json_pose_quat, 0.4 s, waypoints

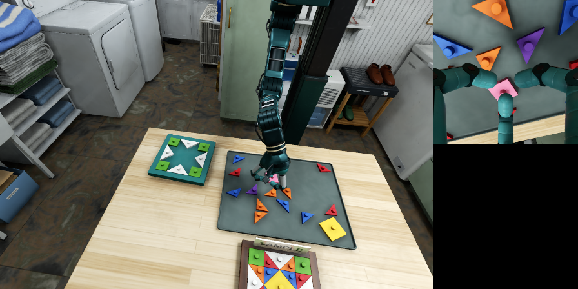R 77 617 75, 0 0 -100, 63 -78 0, 24, tips 0 -20 136, 18 10 136, -18 10 136. Base. Camera 219 1088 732, 8 -68 -73, -99 -15 4
{"arm": {"position": [0.077, 0.617, 0.075], "rotation": [0.002, 0.942, 0.334, 0.002], "gripper": 0.024, "thumb": [0.000, -0.020, 0.136], "index": [0.018, 0.010, 0.136], "middle": [-0.018, 0.010, 0.136]}, "base": [0.000, 0.000, 0.000]}

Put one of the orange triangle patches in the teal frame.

{"arm": {"position": [0.076, 0.616, 0.075], "rotation": [0.001, 0.942, 0.335, 0.001]}, "base": [0.053, 0.004, 0.133]}
